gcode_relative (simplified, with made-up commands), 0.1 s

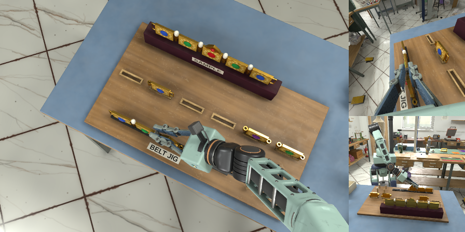R 606 255 83, 28 76 -58, 94 -34 0, 11. Base. Camera 408 189 1039, 25 3 -97, 12 -99 0

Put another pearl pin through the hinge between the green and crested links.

G91 G1 X0.0 Y0.0 Z0.0 A0.0 B0.0 C0.0 S35.3
